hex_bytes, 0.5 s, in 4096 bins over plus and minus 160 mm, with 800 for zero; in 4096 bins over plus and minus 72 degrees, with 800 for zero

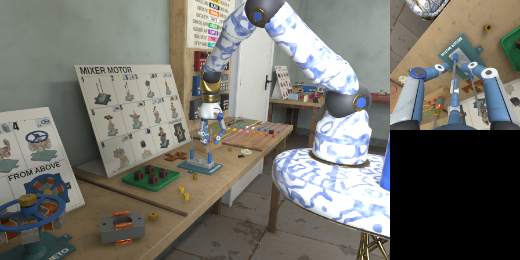R 65 296 1017, 3 100 6, -98 2 19, 28, tips 0 -22 147, 18 11 147, -19 10 146. Base. Camera 412, 1 25 97, 100 -3 0

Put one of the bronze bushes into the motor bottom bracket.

5647414CC7F57FD7D5CB5800800800800800800800800800800800800
